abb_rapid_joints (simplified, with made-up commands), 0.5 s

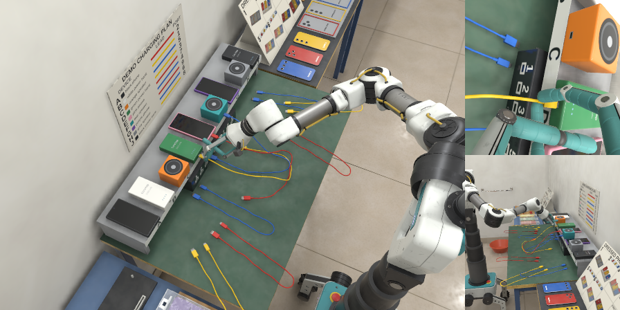R joints 53 49 -71 111 40 -53 78, 677 -124 126, 58 33 -75, 81 -29 50, 33, tips 0 53 154, 6 -4 196, -8 -3 196. Torso joints 433. Base. Camera 223 572 1385, 25 -49 -83, -90 -44 -1
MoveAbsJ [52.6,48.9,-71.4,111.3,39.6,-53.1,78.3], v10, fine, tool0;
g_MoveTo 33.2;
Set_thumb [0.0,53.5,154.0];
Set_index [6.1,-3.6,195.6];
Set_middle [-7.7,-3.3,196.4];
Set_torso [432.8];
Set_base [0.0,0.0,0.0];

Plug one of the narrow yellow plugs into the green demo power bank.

MoveAbsJ [52.8,48.3,-71.2,110.1,39.3,-52.9,78.3], v20, fine, tool0;
g_MoveTo 18.3;
Set_index [-2.0,4.2,195.0];
Set_middle [0.9,3.1,195.5];
Set_base [0.1,-0.1,0.0];
